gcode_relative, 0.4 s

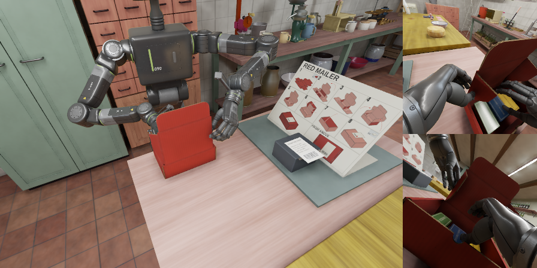R 512 -46 896, 66 28 -70, 64 27 72, 59, tips 15 12 125, 21 84 126, 4 88 125, -12 88 122, -28 92 108. L 552 71 955, -2 -69 -72, -100 3 0, 12, tips 13 -35 123, 21 -63 125, 4 -62 125, -12 -65 121, -28 -61 110. Base. Camera 1115 -133 1430, -75 22 -62, 31 95 -4

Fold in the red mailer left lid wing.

T1 G91 G1 X-5.3 Y-2.2 Z-12.3 A-4.8 B11.4 C-2.7 S34.8
T1 M100 (thumb) 0.2 17.1 -0.1
T1 M100 (index) 0.0 -9.1 0.0
T1 M100 (middle) 0.0 -11.3 0.0
T1 M100 (ring) 0.1 -13.9 0.0
T1 M100 (little) 0.1 -16.3 0.3
T2 G91 G1 X29.5 Y28.4 Z65.9 A12.5 B-14.7 C-1.7 S45.9
T2 M100 (thumb) 1.8 18.4 1.3
T2 M100 (index) 0.0 -15.9 0.1
T2 M100 (middle) 0.0 -15.4 1.0
T2 M100 (ring) 0.0 -11.1 1.0
T2 M100 (little) 0.2 -15.6 0.1
M100 (base) 0.0 0.1 0.0
